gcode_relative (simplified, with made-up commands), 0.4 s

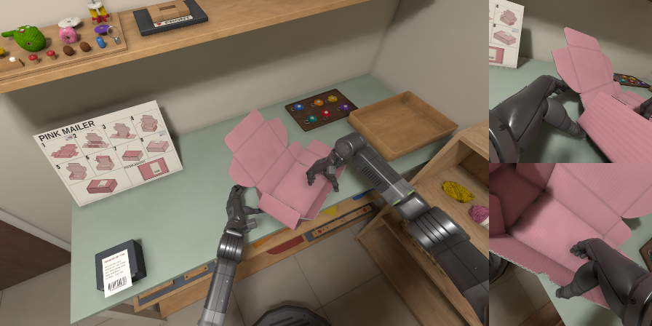R 542 -254 858, -35 -17 -92, 73 56 -38, 88, tips 15 -3 125, 21 99 125, 4 99 125, -12 100 121, -27 98 105. L 565 21 870, 40 -73 -55, -92 -30 -26, 96, tips 15 11 123, 20 -102 125, 4 -105 125, -13 -105 121, -28 -103 103. Base. Camera 169 130 1640, 58 -13 -80, -28 -96 -4

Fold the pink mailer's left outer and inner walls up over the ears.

T1 G91 G1 X0.0 Y0.0 Z0.0 A0.0 B0.0 C0.0 S88.7
T1 M100 (thumb) -0.1 -2.2 0.1
T1 M100 (middle) -0.2 0.9 0.4
T2 G91 G1 X-19.5 Y-30.0 Z4.9 A-2.6 B-1.4 C-3.0 S96.0
T2 M100 (index) 0.5 -0.9 -0.9
